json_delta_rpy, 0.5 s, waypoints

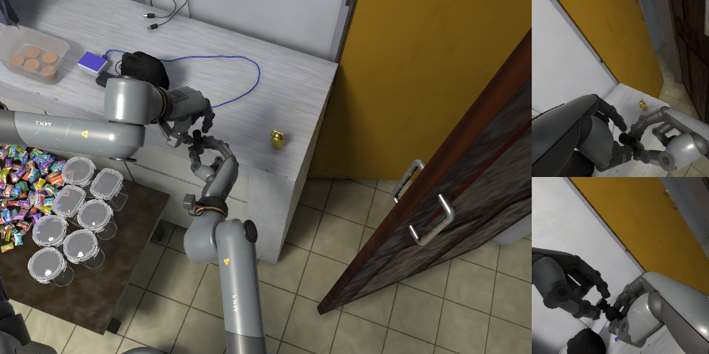R 514 387 1026, -17 96 -20, 99 17 0, 15, tips 17 29 123, 25 61 125, 6 60 124, -14 42 57. L 510 401 1070, 1 -7 -100, -89 -45 3, 12, tips 17 -27 123, 25 -66 125, 6 -44 75, -13 -40 66. Camera 393 -96 1904, 22 37 -90, 90 -43 4

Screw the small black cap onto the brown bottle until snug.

{"right": {"position": {"x": 0.4, "y": -0.5, "z": 0.1}, "grip": 0.00, "thumb": {"thumb_x": 7.0, "thumb_y": 42.0, "thumb_z": -22.0}, "index": {"index_x": -2.0, "index_y": -23.8, "index_z": -10.9}, "middle": {"middle_x": 0.0, "middle_y": -19.9, "middle_z": -11.3}, "ring": {"ring_x": 0.2, "ring_y": -0.7, "ring_z": 0.5}}, "left": {"position": {"x": -0.9, "y": -1.3, "z": 0.4}, "rotation": {"roll": 0.3, "pitch": 1.6, "yaw": 22.5}, "grip": 0.12, "thumb": {"thumb_x": 0.0, "thumb_y": -0.4, "thumb_z": 0.0}, "index": {"index_x": -0.2, "index_y": -0.1, "index_z": 0.0}, "middle": {"middle_x": 0.0, "middle_y": 0.0, "middle_z": 0.1}, "ring": {"ring_x": -0.3, "ring_y": -0.7, "ring_z": -0.6}}}
